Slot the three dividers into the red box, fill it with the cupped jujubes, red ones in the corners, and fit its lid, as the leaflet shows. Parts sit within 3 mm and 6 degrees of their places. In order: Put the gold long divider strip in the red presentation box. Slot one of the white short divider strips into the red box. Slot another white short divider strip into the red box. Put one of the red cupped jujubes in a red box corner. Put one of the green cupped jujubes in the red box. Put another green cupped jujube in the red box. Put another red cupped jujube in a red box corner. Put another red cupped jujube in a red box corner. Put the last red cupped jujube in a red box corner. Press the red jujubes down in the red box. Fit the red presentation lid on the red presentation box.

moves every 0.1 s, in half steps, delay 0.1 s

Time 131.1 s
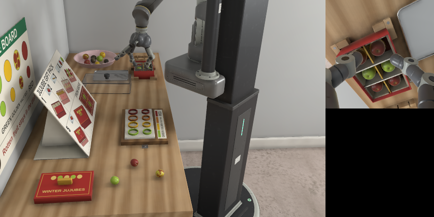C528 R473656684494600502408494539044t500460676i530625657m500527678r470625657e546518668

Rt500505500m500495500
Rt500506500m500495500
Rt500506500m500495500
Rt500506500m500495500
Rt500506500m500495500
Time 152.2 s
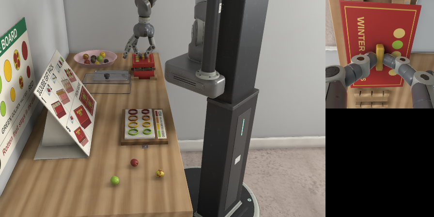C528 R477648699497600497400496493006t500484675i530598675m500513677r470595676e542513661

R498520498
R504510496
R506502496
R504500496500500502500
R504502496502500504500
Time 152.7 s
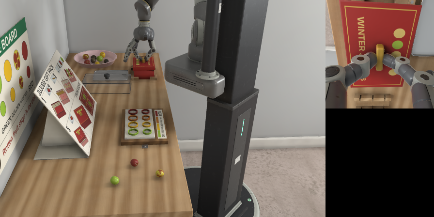C528 R477652698497600498400497493006t500484675i530598675m500513677r470595676e540514663

R504506496502500504500
R502506496502500506500
R502510498
R500512502502500502500
R498514502
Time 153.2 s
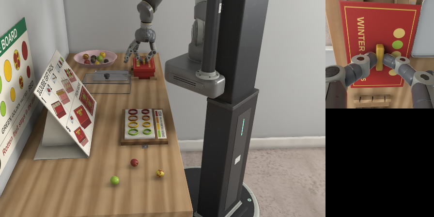C528 R478654697493600500400493493006t500484675i530598675m500513677r470595676e542514663

R498514500
R500510500
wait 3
R500502500
R502502500
hold
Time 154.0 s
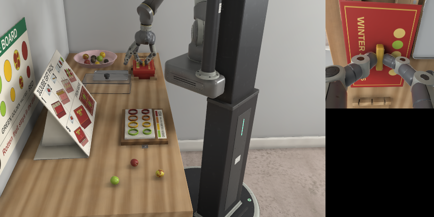C528 R478657698493600500400493493006t500485675i530598675m500513677r470595676e540515664

hold
Rt500513495i500499500m500479491
Rt500505498m500493497
R500502500t500499500i500501500m500501500
Rt500498500i500501500m500502500
Rt500496500m500502500
Rt500495500m500503500
Rt500492501i500513492m500506500r500514493
Rt500491501i500519488r500520489
Rt500491501i500520487r500520488
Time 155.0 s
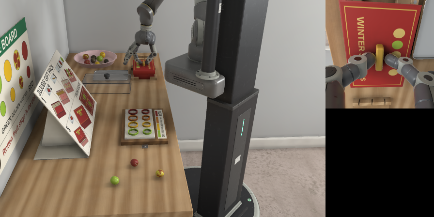C528 R478657698493600500400493493016t500480675i530604672m500520678r470602673e540515664

Rt500491501i500514489r500515489
R502500500t500488501i500509493m500505500r500511491
R502486500t500484501m500508500
R500468500t500485501i500503497r500504496
R502450498t500496500i500501499r500502498
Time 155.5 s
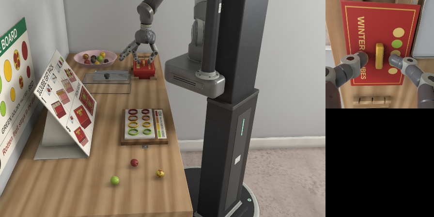C528 R478655698493600500400493493038t500466676i530624658m500527678r470623658e541515663

R506438492t500503500i500501499
R513428481500500496500m500501500
R521422471500500494500t500504500
R524420465500500492500
R524424467498500492500
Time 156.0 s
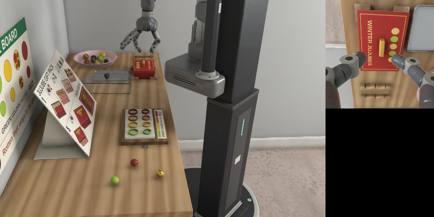C528 R482636693496600501400496493041t500466676i530624657m500530678r470624657e545505650

R519440473498500494500t500501500
R513460483498500496500
R506482492e505496486
Re506502502
hold
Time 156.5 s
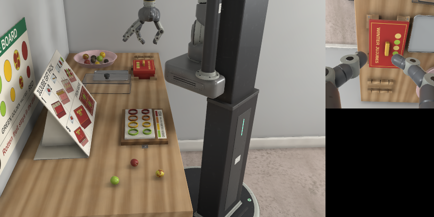C528 R485624688499600500400499493040t500467676i530624657m500530678r470624657e547498634

hold
hold
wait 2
R502500500
hold
hold
